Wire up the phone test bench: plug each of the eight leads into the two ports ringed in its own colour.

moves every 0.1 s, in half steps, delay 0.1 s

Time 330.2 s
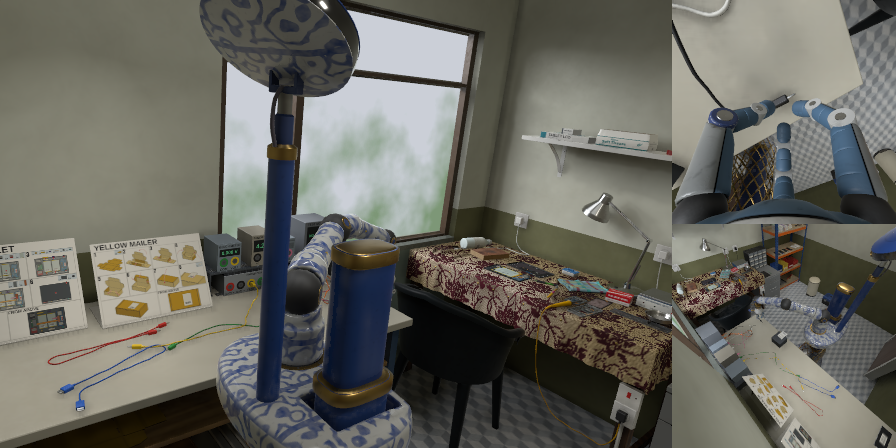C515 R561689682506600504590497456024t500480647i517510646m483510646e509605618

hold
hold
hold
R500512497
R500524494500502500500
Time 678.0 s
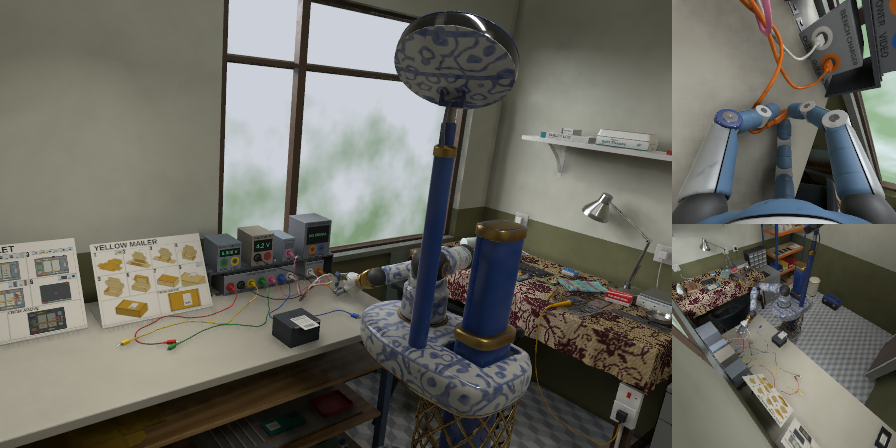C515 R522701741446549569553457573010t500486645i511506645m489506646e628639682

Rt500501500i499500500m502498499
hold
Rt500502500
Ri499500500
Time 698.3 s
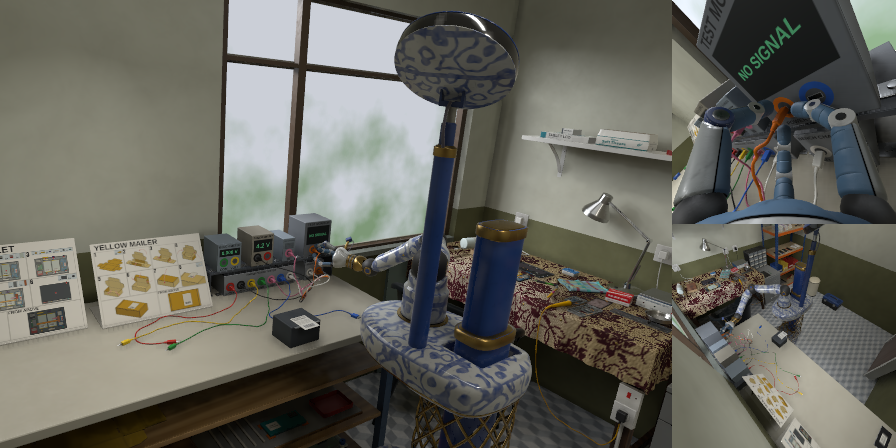C515 R496670765410493544511592537028t500478646i517510645m479512646e603630693

Ri503501501
R508498497t500499500i502501501
R521496493
R537492489
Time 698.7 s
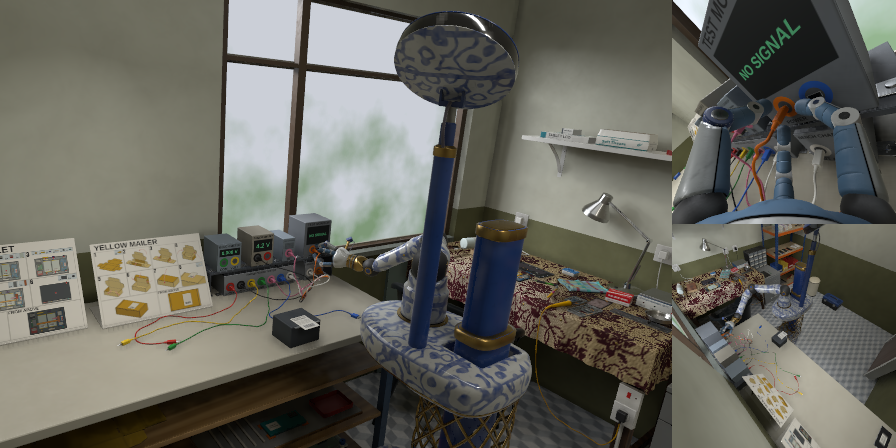C515 R497670765410493544511592537032t500476646i520512646m479512646e603630693

R547490484500500497500
R545488480496502493500
R540488474489504486500
R534488469483504480500
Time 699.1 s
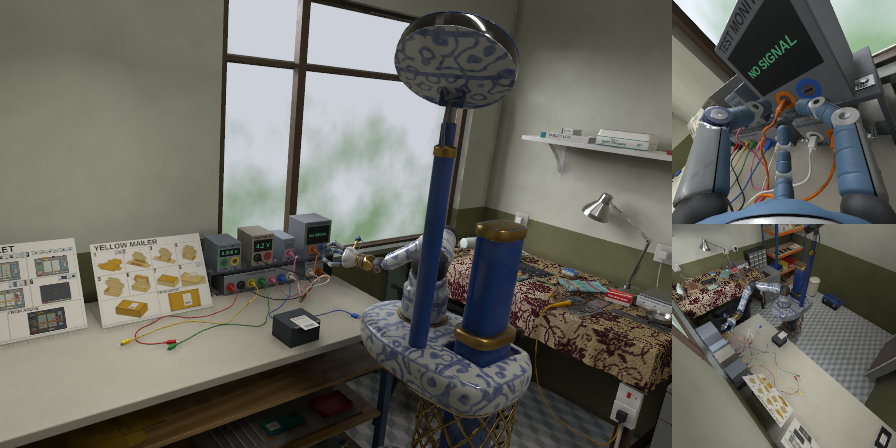C515 R507669761411498545515592535032t500476646i521512647m479512646e612625691

R531488463480502475500
R528488463477502475500
R527490462476504473500i501500500
R524490462476504473500
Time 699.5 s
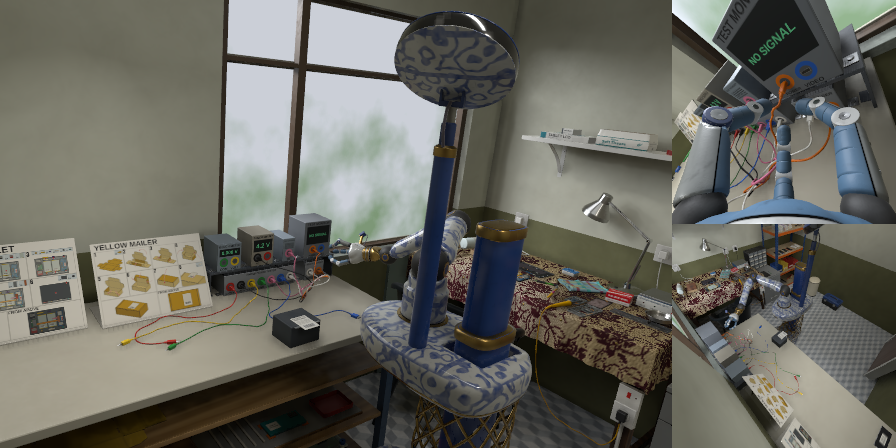C515 R513667754413517547530593522032t500476646i521512647m479512646e620609686

R524490462476502476500
R525490463476502476500
R524492462475500475500e535478470
R523492460473500476500e576548474
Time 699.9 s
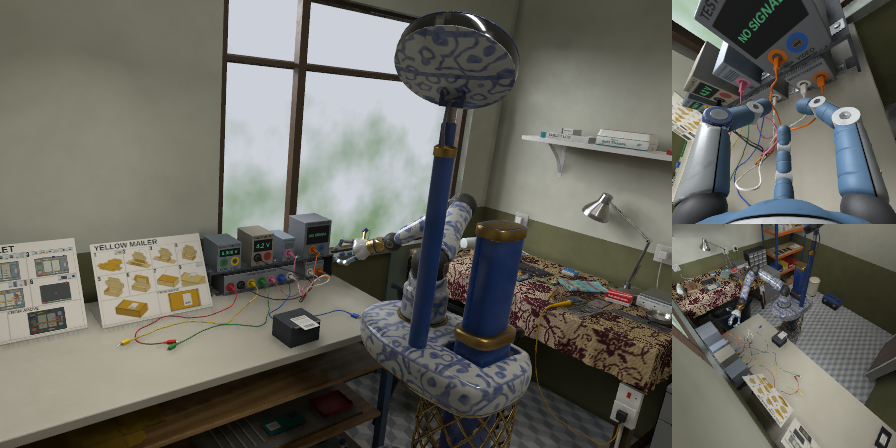C515 R520666745421544543550587503033t500476646i522512647m479512646e620592679

R530488467475502477500e579570477
R527486465476500479500e545542483
R525490463473500479500e518506487
R523492463473500479500e506490492
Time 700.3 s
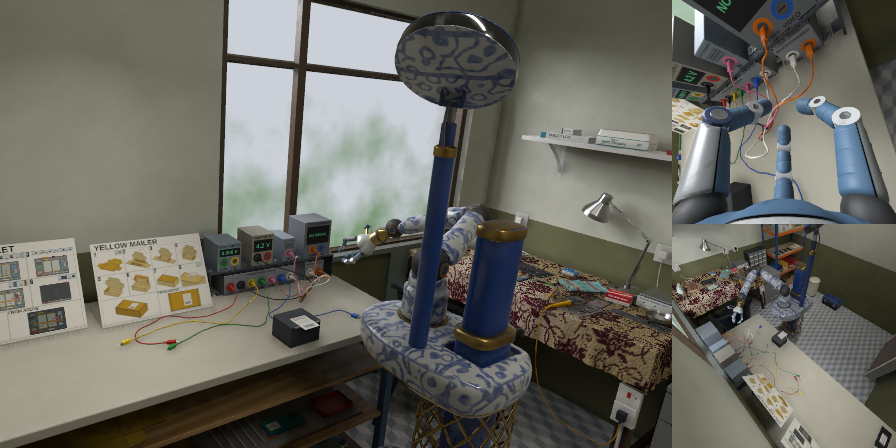C515 R526664737431564534564576486033t500476646i522512647m479512646e633599674

R524492465472500480500e500486494
R523494463473502482500
R521496462476506482500
R517502460480512480500
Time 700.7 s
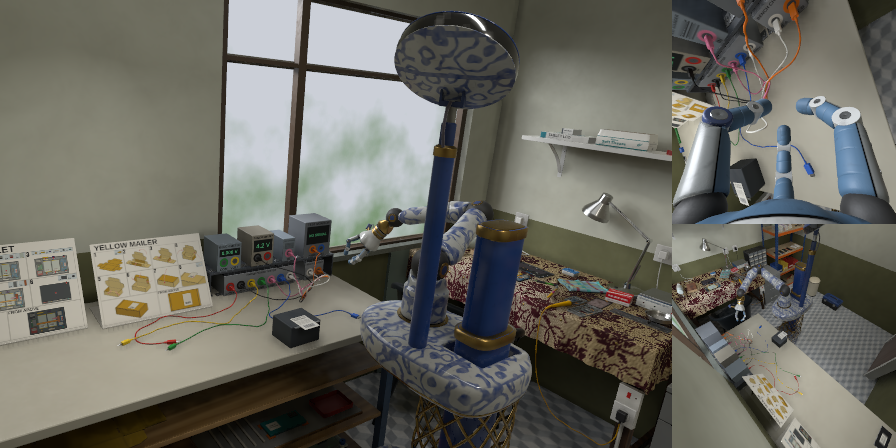C515 R531663730440577522572564473033t500476646i522512647m479512646e634595672

R510506459484518482500
R506510460489524483500
R501512462493528484500
R500514463496530484500
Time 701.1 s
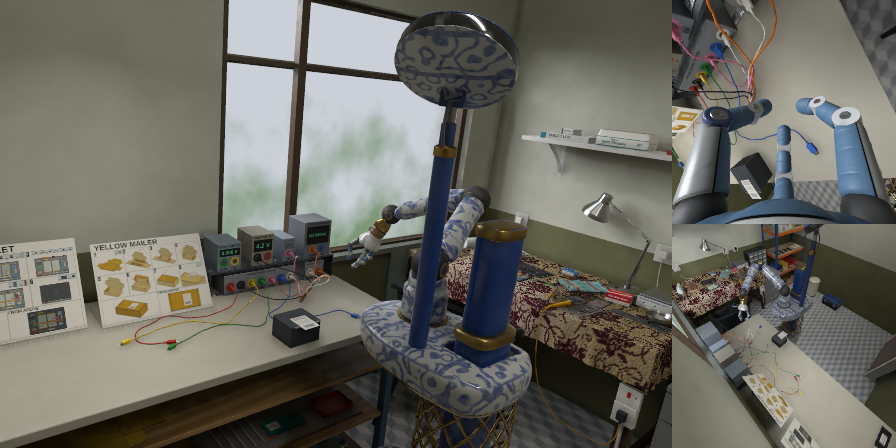C515 R534665720455587521574549454033t500476646i522512647m479512646e628583669

R501514465494530483500
R501512465493530484500
R500512466491532486500
R501514465491532486500
